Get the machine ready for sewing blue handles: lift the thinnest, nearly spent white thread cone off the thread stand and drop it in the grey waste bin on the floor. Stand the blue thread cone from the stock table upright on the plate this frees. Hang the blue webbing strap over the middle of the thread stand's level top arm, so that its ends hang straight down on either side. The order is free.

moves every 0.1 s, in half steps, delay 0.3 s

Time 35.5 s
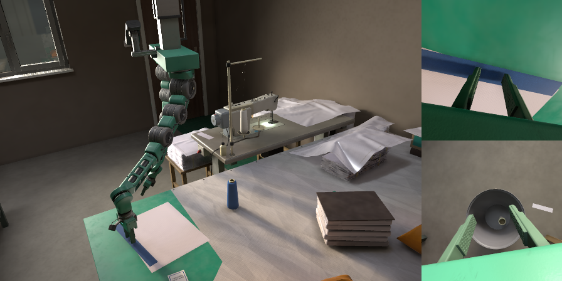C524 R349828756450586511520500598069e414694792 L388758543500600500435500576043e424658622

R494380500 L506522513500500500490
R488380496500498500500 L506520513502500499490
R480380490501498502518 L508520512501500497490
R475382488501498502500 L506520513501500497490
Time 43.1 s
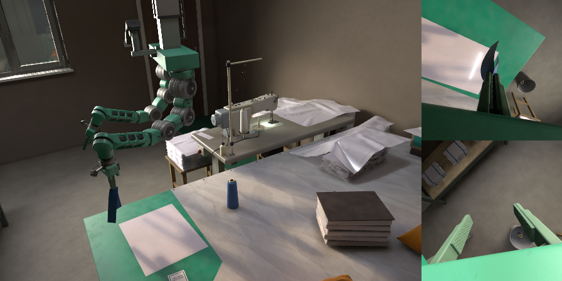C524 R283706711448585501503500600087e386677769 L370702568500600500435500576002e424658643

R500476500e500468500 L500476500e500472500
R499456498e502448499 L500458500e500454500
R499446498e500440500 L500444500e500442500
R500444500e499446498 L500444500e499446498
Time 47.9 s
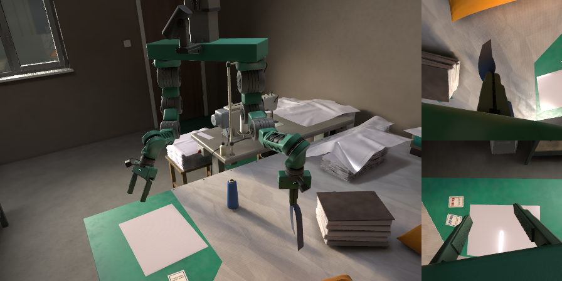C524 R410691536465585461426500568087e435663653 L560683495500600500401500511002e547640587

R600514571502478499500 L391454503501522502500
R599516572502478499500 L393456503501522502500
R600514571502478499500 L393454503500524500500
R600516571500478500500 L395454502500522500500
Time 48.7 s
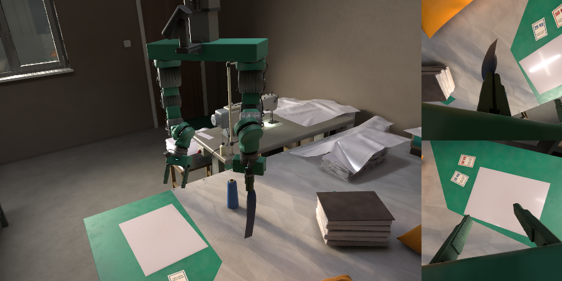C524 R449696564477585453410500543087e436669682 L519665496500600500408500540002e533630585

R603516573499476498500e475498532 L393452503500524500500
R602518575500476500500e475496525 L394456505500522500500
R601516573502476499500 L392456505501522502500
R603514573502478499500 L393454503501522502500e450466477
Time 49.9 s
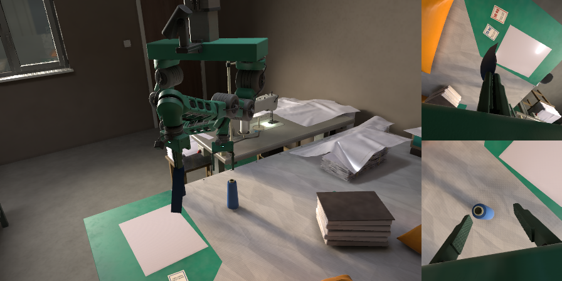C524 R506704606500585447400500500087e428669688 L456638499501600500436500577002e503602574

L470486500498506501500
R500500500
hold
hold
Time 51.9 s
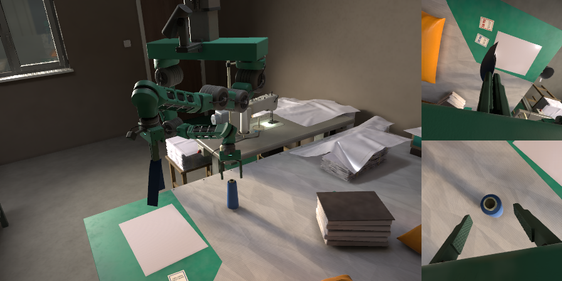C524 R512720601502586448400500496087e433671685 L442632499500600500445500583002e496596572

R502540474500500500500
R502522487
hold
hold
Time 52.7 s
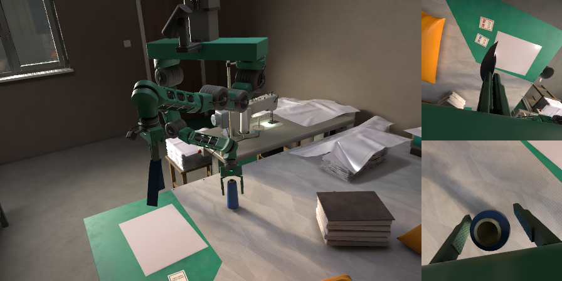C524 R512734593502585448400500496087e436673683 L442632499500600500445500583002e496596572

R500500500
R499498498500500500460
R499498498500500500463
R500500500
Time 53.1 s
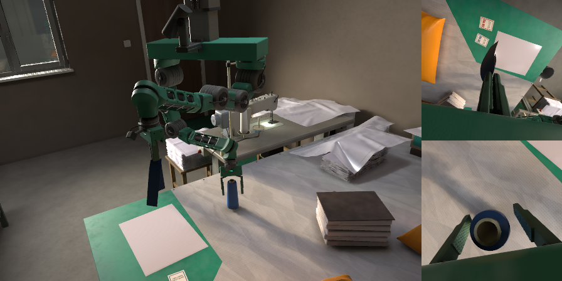C524 R512734593502585448400500496081e436673683 L442632499500600500445500583002e496596572

hold
hold
hold
hold
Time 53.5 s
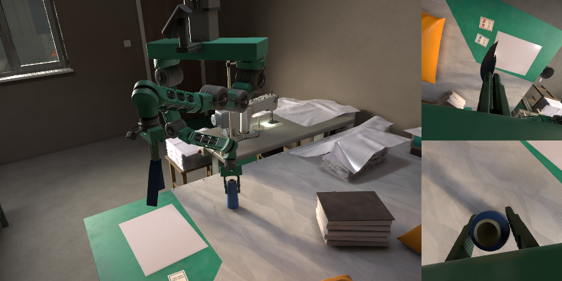C524 R512733592502585448400500496052e436673683 L442632499500600500445500583002e496596572

R500496500
R500472500
R500442500
R500410500
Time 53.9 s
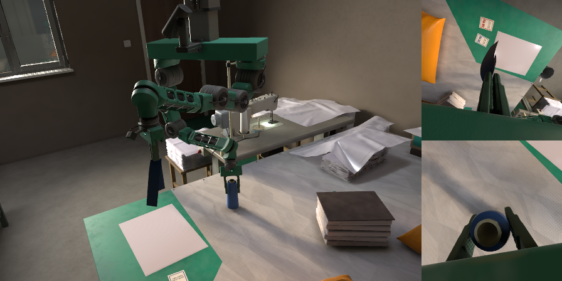C524 R512733592502585448400500496052e436673683 L442632499500600500445500583002e496596572

R494396502500502500500
R479388507500508500500
R463392515500514500500
R436408524500522500500
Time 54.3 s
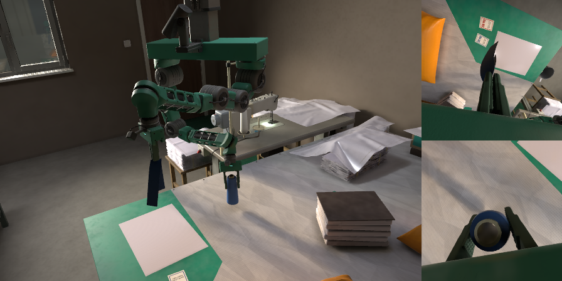C524 R512721593502585448400500495052e436671683 L442632499500600500445500583002e496596572

R416428533500530500500
R399448539501536502500
R394464543501538502500
R392472543501538502500
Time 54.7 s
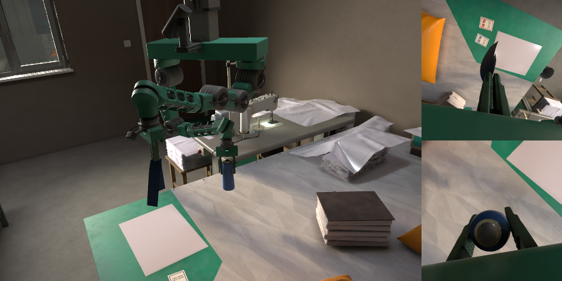C524 R504702596497585448400501506052e431669687 L442632499500600500445500583002e496596572

R398478541500536500500
R416482533500530500500
R439488525501522502500
R467494514501512502500
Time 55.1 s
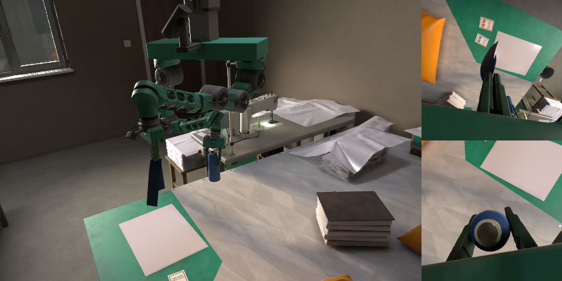C524 R483695604485585450405500530052e422667695 L442632499500600500445500583002e496596572

hold
hold
hold
hold
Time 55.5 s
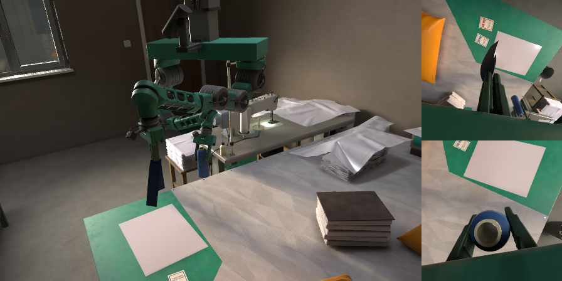C524 R473693608478585453409500542052e419665698 L442632499500600500445500583002e496596572

hold
hold
R500496500 L500496500
R500490500 L500490500
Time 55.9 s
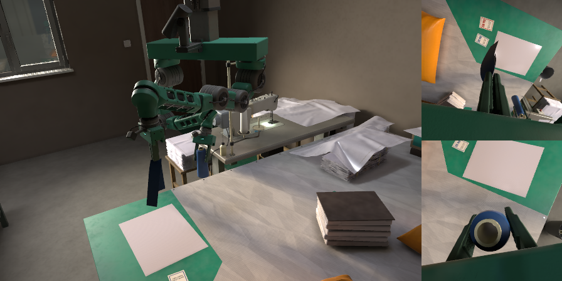C524 R473693608478585453409500542052e419665698 L442632499500600500445500583002e496596572

R500480500e498476501 L500480500e500480500
R500468500e498462501 L500470500
R500458500e500452500 L498460501e497460499
R500454500e500452500 L500456500e500456500
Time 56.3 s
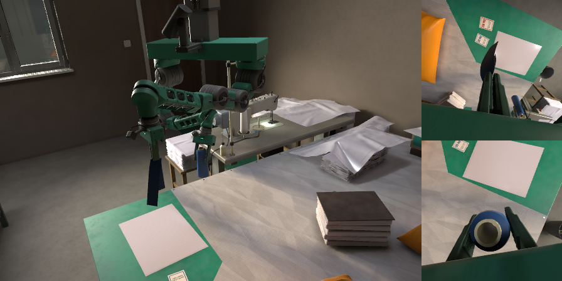C524 R473692608478585453409500542052e419664698 L442631499500600500445500583002e496594572

R500446500e500446500 L500446500e500446500
R500438500e501444497 L499438498e500438500
R500434500e503444497 L499434498e499434498
R500442500e501448497 L500442500e500442500
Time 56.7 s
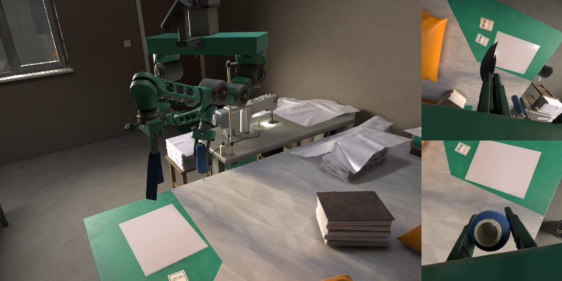C524 R473683608478585453409500542052e419654698 L442622499500600500445500583002e496585572

R500448500e500450500 L501450502e500450500
R500452500e500452500 L501456502e500454500
R500450500e500452500 L500452500e500452500
R500450500e500452500 L499450498e500450500
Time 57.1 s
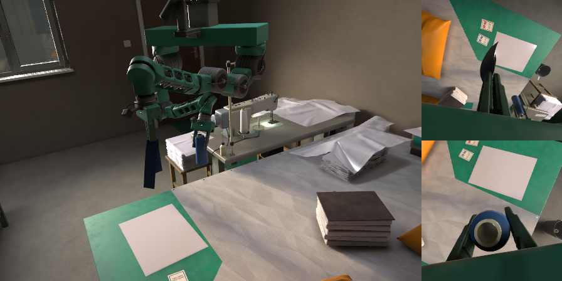C524 R473671608478585453409500542052e419644698 L442610499500600500445500583002e496573572

R500454500e500452500 L499454498e500454500
R501452502e500452500 L500452500e500454500
R500450500e499452498 L500452500e500452500
R500452500e500452500 L500454500e500454500
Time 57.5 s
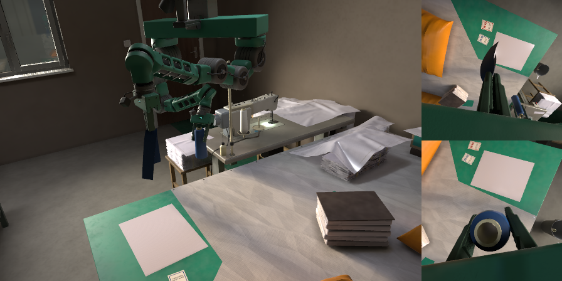C524 R473662608478585453409500542052e419634698 L442601499500600500445500583002e496564572

R500452500e500452500 L500454500e500454500
R500452500e500452500 L500452500e500454500
R500452500e499452498 L500452500e500452500
R500452500e500452500 L500454500e500452500
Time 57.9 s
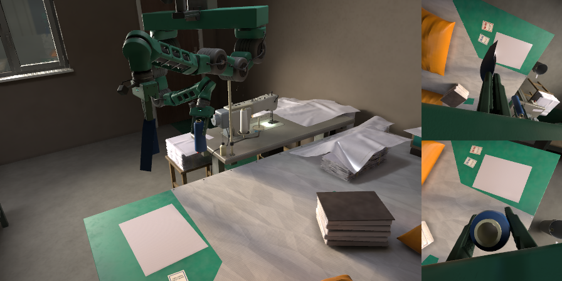C524 R473653608478585453409500542052e419625698 L442592499500600500445500583002e496555572

R500452500e499452498 L500452500e500452500
R500450500e499454498 L500452500e500452500
R500454500e500454500 L500454500e500454500
R500454500e500454500 L500456500e500456500
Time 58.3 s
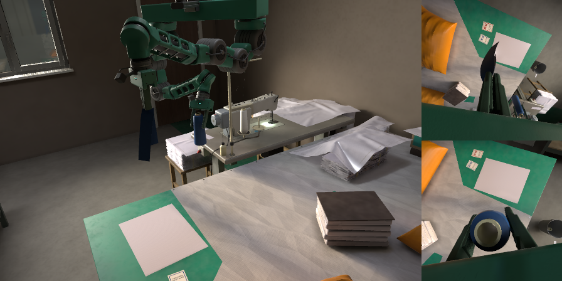C524 R473643608478585453409500542052e419615698 L442582499500600500445500583002e496545572

R501456502e500454500 L500456500e500456500
R500452500e499454498 L500452500e500454500
R500456500e500456500 L500458500e500458500
R500462500e498456501 L500466500e500464500
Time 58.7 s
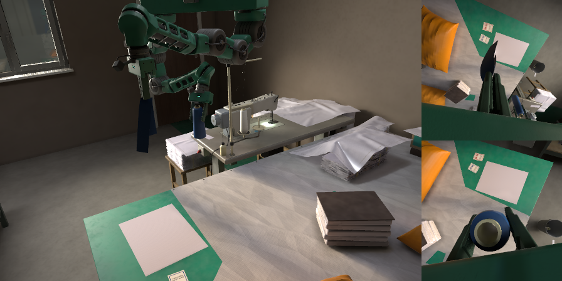C524 R473634608478585453409500542052e419606698 L442573499500600500445500583002e496536572

R500474500e498462501 L500474500e500472500
R500484500e498474501 L500484500
Re500490500
hold
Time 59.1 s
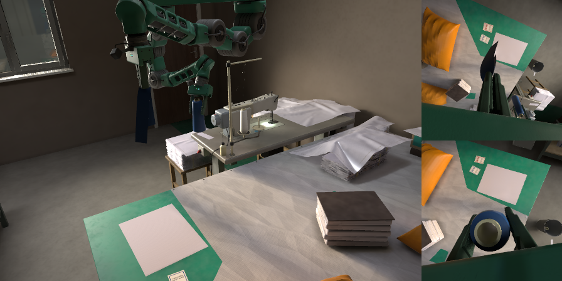C524 R473626608478585453409500542052e419598698 L442566499500600500445500583002e496529572

hold
hold
hold
hold
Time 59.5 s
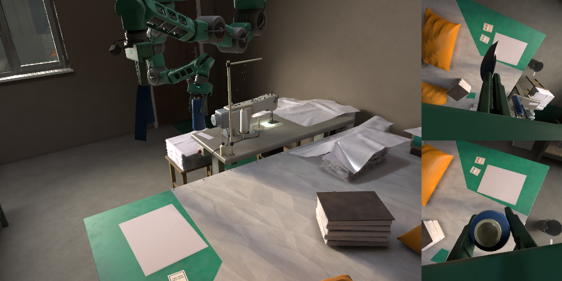C524 R473625608478585453409500542052e418597699 L442564499500600500445500583002e496528572

hold
B498497500
B493488503
B485476507
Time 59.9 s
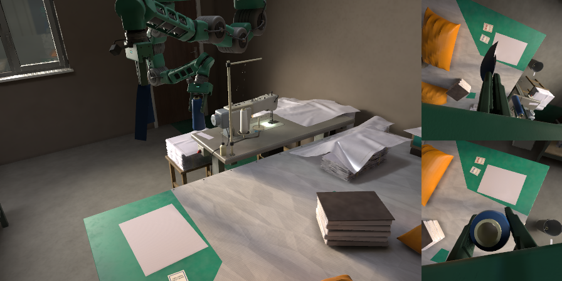C524 R473625608478585453409500542052e418597699 L442564499500600500445500583002e496528572

B478464510
B472455512
R499498503 B470449514
B470449514
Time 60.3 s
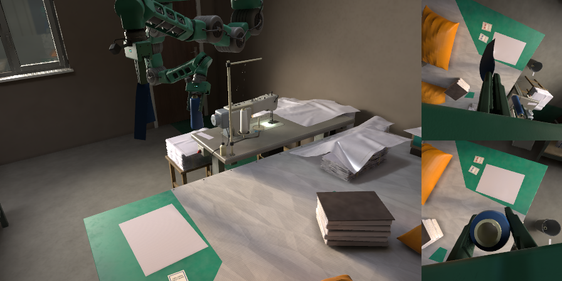C524 R468625616479585452409500540052e412597706 L439564507500600500443500582002e492528580

B472453513
B477462511
B484474508
B492487504
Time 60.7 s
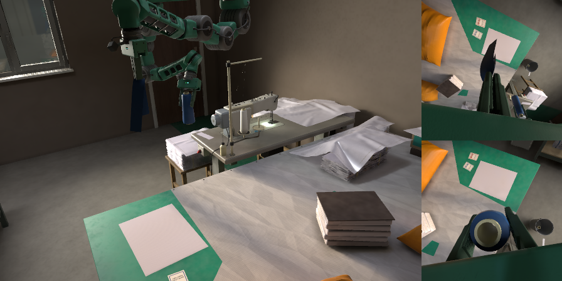C524 R456625637481585452407500537052e397597723 L431564526500600500440500580002e481528601

R503498497500502500500 B495493502
B491488503
B482475507
B474462511
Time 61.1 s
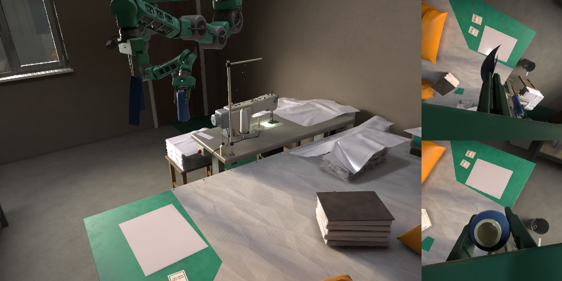C524 R452625643482585451406500535052e391597730 L428564532500600500439500579002e477528609

B468454513
B466452513
B466452513
B470458512
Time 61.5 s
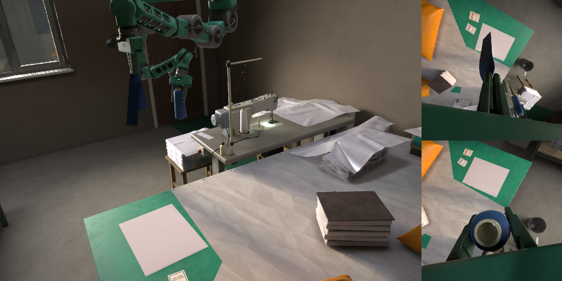C524 R444625657483585451406500533052e381597741 L423564545500600500437500577002e470528623

B476466510
B485478506
B494492503
B494502505
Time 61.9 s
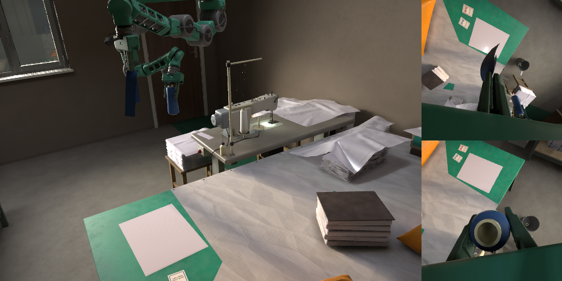C524 R432625675484585450405500530052e367597757 L416564563500600500434500575002e460528642

B487509512
B475513521
B465517529
B456521536
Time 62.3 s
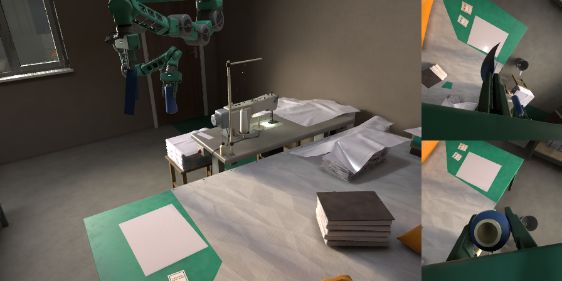C524 R434625679485585450404500528052e366597760 L420564566500600500433500574002e462528646

B449524542
B443526547
B439527550
B438528552
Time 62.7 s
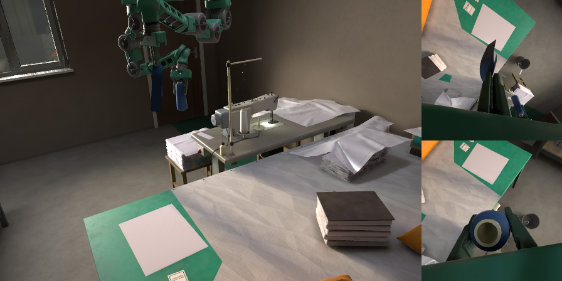C524 R452625693491585449402500518052e377597766 L450564579500600500425500567002e484528663

B439528551
B441527549
B445525546
B452522541
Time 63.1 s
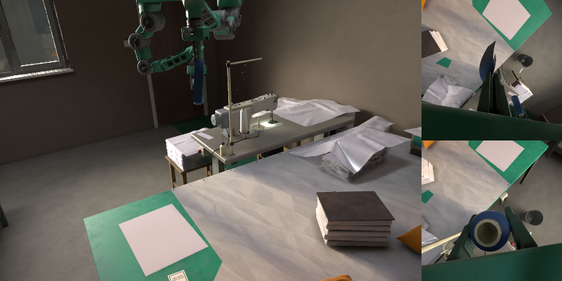C524 R476625717498585448400500503052e390597778 L490564604500600500416500555002e511528692

B460519534
B469515526
B478511518
B489506510
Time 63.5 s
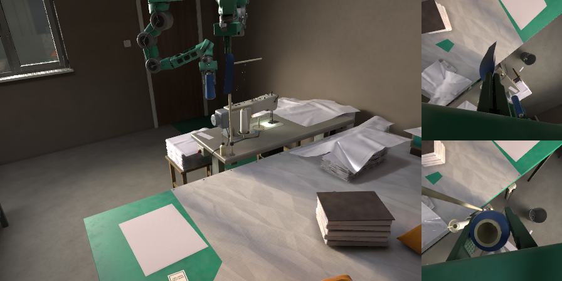C524 R492625739505585448400500491052e400597789 L520564629500600500410500544002e530528719

B495504505
B493509508
B486517517
B477527526
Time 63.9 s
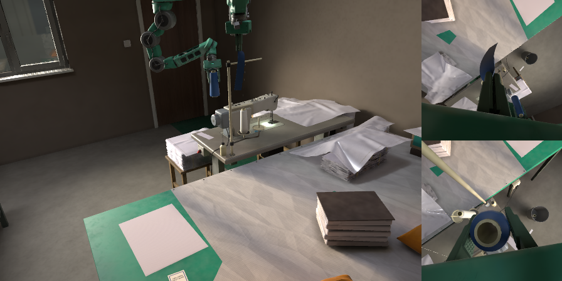C524 R497625746507585448401500487052e403597793 L529564637500600500409500541002e536528727

B470534534
B464541540
B460545546
B457549549
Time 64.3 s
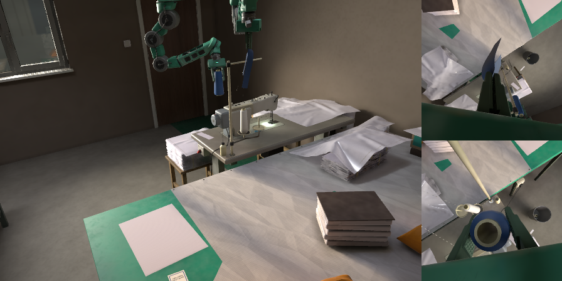C524 R509625756510585449402500481052e412597797 L549564650500600500406500534002e549528741

B455550551
B455551551
B456549550
B459546547
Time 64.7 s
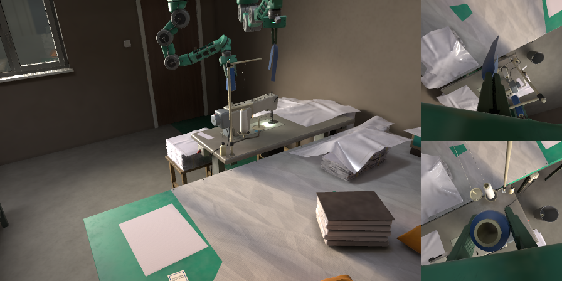C524 R532625781517585451406500467052e430597807 L586564681500600500402500521002e574528771

B463542542
B468537537
B474530530
B481522522
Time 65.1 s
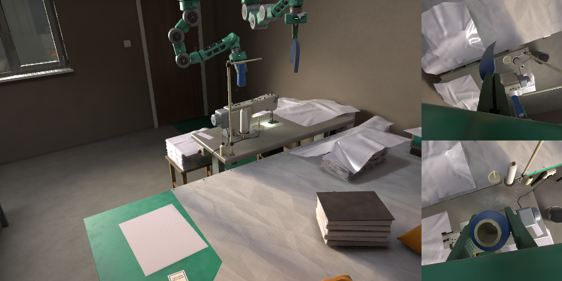C524 R550625809524585454411500454052e446597820 L618564717500600500400500507002e593528805

B489513513
hold
hold
hold
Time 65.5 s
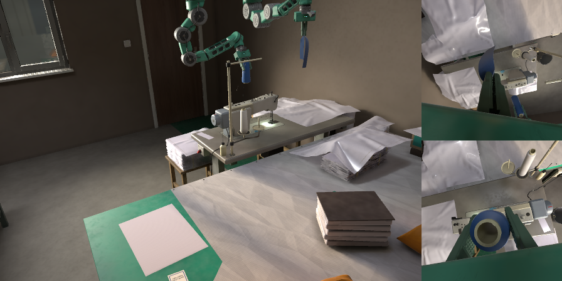C524 R558625823527585455415500448052e453597828 L632564737500600500400500500002e601528822

hold
hold
hold
hold
